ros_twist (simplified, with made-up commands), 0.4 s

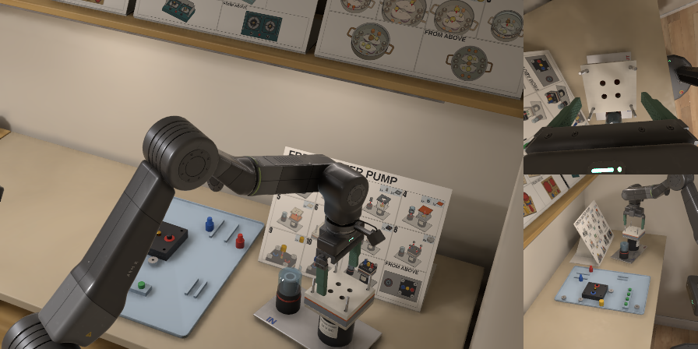R 470 -464 184, -2 -4 -100, -90 43 0, 110. Base. Camera -711 -540 1219, 81 17 -56, 23 -97 4

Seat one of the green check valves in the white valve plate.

twist: {linear: {x: -0.001, y: 0.000, z: 0.019}, angular: {x: 0.00, y: 0.00, z: 0.00}}
gripper: {position: 0.110}
cmd_vel: {linear: {x: 0.000, y: 0.000}, angular: {z: 0.000}}
